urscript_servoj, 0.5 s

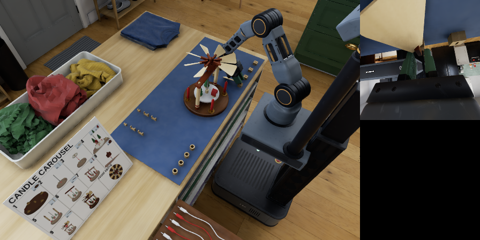R joints 21 40 111 -14 67 -10, 340 -150 54, -63 0 -78, 0 -100 1, 20. Torso joints 474. Base. Camera 66 910 1083, 32 -50 -81, -84 -54 0
servoj([0.3595, 0.6941, 1.9341, -0.2446, 1.1679, -0.1810])
rq_move(201)
set_torso([0.474])
set_base([0.000, 0.000, 0.0000])

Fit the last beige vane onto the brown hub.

rq_move(255)
